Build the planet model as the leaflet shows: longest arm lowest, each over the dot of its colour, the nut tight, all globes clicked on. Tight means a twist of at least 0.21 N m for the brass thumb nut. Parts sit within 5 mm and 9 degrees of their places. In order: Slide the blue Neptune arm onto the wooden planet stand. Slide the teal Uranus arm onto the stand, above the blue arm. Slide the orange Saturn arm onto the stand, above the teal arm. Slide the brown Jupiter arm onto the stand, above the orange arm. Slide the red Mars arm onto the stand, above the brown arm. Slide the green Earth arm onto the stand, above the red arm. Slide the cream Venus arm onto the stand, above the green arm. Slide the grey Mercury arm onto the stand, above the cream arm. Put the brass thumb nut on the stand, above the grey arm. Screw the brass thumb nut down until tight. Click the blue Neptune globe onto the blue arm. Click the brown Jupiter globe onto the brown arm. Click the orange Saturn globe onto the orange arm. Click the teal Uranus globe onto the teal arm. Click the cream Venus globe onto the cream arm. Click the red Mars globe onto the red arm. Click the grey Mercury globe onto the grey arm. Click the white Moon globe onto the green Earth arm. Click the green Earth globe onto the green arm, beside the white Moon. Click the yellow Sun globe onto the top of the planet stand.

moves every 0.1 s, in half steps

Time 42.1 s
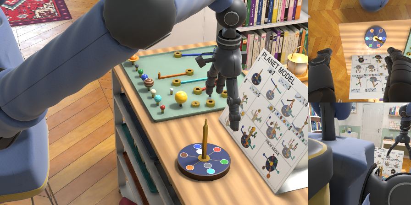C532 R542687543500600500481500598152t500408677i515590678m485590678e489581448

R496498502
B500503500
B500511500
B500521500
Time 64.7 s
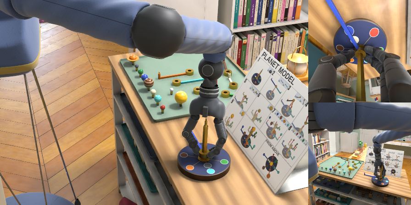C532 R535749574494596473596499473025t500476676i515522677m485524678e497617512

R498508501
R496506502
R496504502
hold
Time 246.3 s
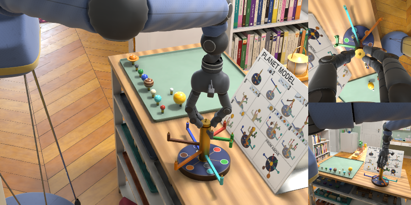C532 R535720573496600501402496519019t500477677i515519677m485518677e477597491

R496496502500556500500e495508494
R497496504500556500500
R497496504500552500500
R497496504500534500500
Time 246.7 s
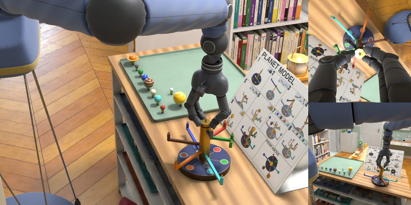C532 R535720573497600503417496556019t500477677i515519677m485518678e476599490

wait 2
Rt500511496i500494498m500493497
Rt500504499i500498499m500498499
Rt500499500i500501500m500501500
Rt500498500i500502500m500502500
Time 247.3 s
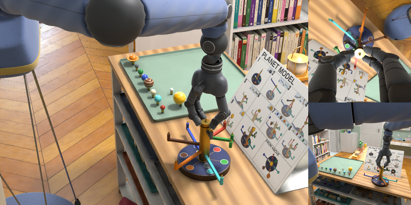C532 R535720573497600503420496560022t500475677i515520677m485519678e475599490

R497496504t500497500i500503500m500503500
Ri500503500m500503500
hold
hold
R498496501499498498500t500501499i500501500m500503500
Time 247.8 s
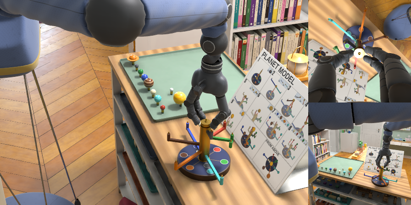C532 R535719573497600503420496560028t500472677i515523677m485522678e476599490

R496488502496486497500i500502500m500503500
R496484502495468494500i500502501
R497486504497440495500m500502500e497486499
R496494502499416498500e498486501
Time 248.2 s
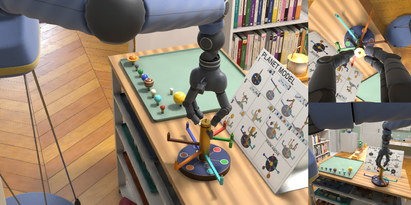C532 R535718573500600500407500538029t500473676i515525678m485525678e475597490

R498496501500406500500
R498498501500404500500
R498500501499420503500e509496509
R498508501496444506500
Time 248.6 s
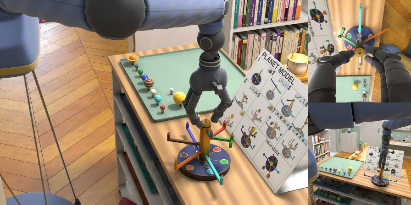C532 R535718573499600500404499472030t500473676i515525678m485525678e476595491

R500506504496470506500
R497502504499488503500
R498498501
hold
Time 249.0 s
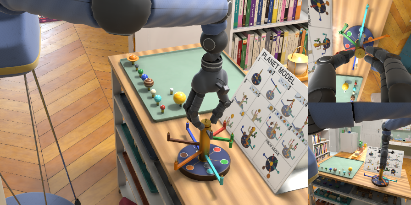C532 R535719573496600498409496459030t500473676i515525678m485525678e478595493

Ri500499500
Rt500504501i500495500m500496501
hold
Rt500504500i500495500m500495500
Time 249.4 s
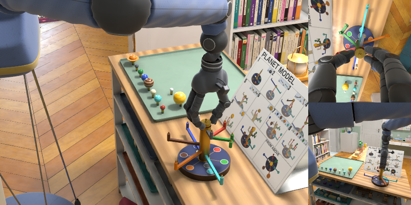C532 R535719573497600498409496459025t500475677i515522678m485523679e478595493

Rt500501499i500499499m500499499
Rt500506497i500496498m500496498
Rt500511496i500492497m500493497
Rt500517494i500488496m500488496
Rt500521492i500486495m500486495
R496496502500518500500i500486495
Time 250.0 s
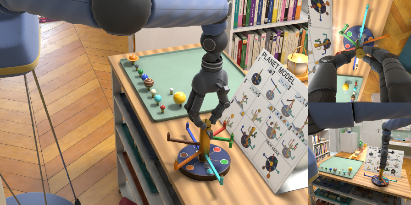C532 R535720573497600498408496460019t500478676i515519677m485520677e478595493

R496496500500544500500m500486495
R496496500500560500500t500519493m500487496e495506494
R496496500500564500500t500518493i500488496m500488496
R496496502500566500500
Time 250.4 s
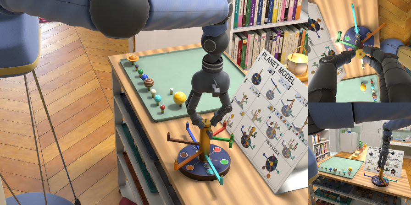C532 R535720573496600500400496502018t500478676i515518677m485520677e477596492

R496496502500568500500t500516493i500490496m500489496
R496496502500550500500t500516494i500491497
R497496504500524500500t500515494m500490497
Ri500492497
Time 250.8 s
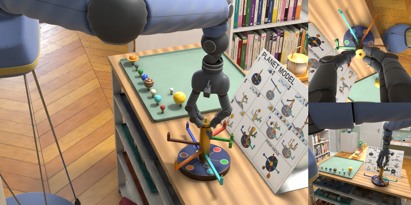C532 R535719573496600501405496530018t500478676i515518677m485520677e476598491

hold
R495496504t500514495m500490497
Rt500507498i500496499m500495499
Rt500499500i500501500m500501500
Rt500499500i500502500m500502500
Rt500498500i500503500m500503500
Rt500497500i500504500m500504500
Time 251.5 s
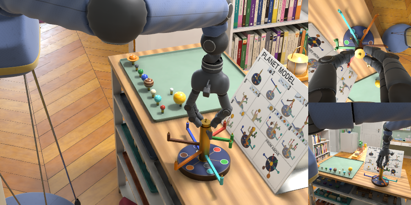C532 R535719573496600501405496530024t500475677i515520677m485522678e476598491

Rt500495499i500507500m500505500
Rt500495499i500508500m500504500
Rt500498500i500505500m500503500
hold
Ri500500501
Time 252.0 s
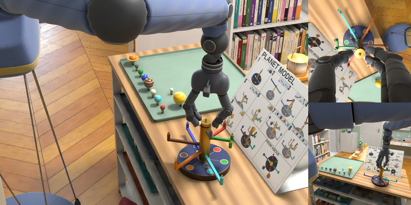C532 R535719573496600501405496531034t500471676i515528677m485527678e476598491

R498488501
R498472501e495488498
R495458512e500482504
R488448530e504478509
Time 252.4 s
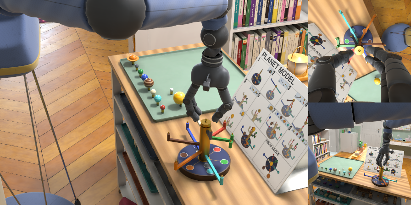C532 R535713574496600502405496531034t500471676i515528678m485527678e476596491

R478460555e520484523
R467486583e536490538
R462506601e549496550
R461516606500500500500e554504556
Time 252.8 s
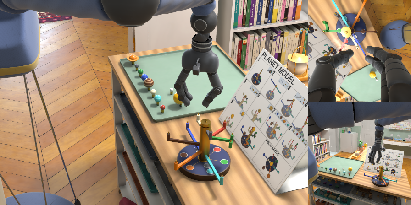C532 R528712592496600501405496531034t500471676i515528678m485527678e483592499

R459520602e553506559
R458524601500502500500e554508560
R460522600501502497500e553510568
R459524602e553512572
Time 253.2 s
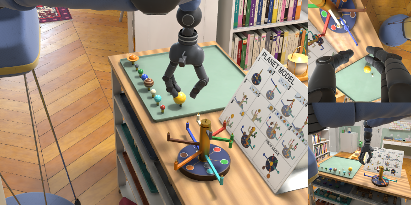C532 R519717614498600500405498532034t500471676i515528678m485527678e496593514

R459524602
R461524602
R461524602e549518587
R461524602501500497500e547516593
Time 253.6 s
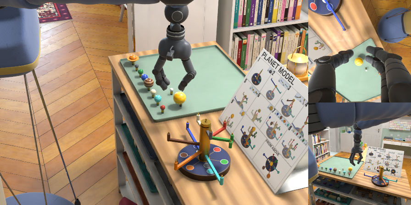C532 R511723636498600500405498532034t500471676i515528678m485527678e507596534

R461522602e543518593
R458524601
R460524600
R461524602500502500500
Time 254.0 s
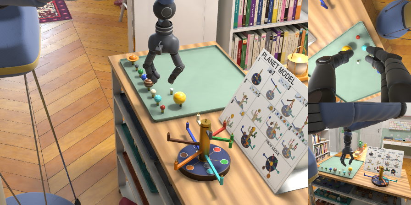C532 R502729657498600500405499532034t500471676i515528678m485527678e517600557

R461524602e528524607
R461526602501500497500e522522609
R460524600e516526606
R458524601e511532608
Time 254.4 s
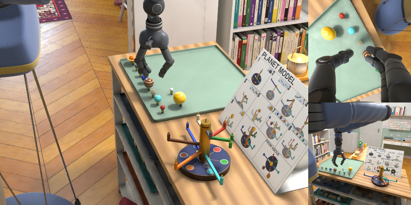C532 R494735679499600500405500532034t500471676i515528678m485527678e522605582

R461522597e506534599
R464522595e502528599
R468520580e498524583
R475512559501500497500e498520559
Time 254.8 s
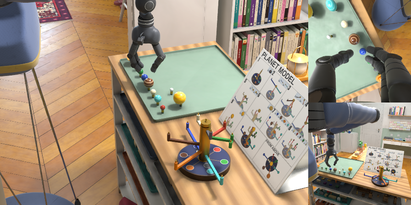C532 R487740698499600499405500532034t500471676i515528678m485527678e522610604

R485506532e498518528
R493500512e499510507
Re500506496
hold
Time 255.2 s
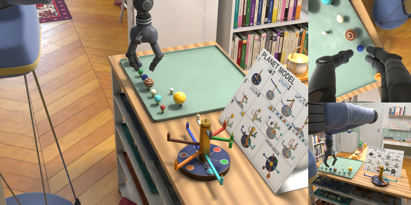C532 R486740700500600500405500533034t500471676i515528678m485527678e522612609

hold
R499504503
R498516501
R497530499
